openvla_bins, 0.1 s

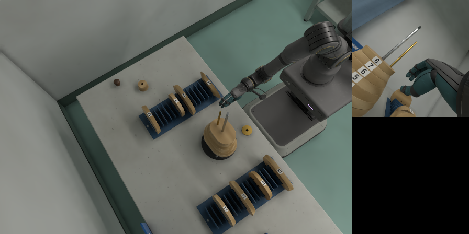R 209 -52 1201, -62 63 46, -57 4 -82, 25, tips 13 21 105, 18 58 105, 4 58 106. Base. Camera 1302, -6 -36 -93

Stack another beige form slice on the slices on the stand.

117 119 132 136 140 123 76 128 128 128 128 128 128 128 128 128 128 128 128
